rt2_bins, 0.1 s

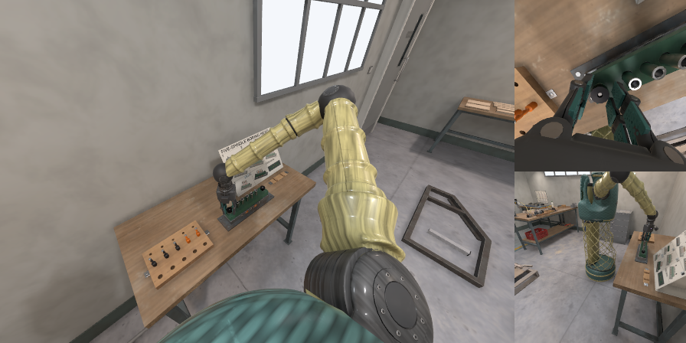R 610 -308 913, -1 0 -100, -67 -74 0, 34. Base. Camera 115 -57 1607, 57 -51 -64, -66 -75 0

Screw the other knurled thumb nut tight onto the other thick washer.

0 128 128 128 129 127 168 178 128 128 128
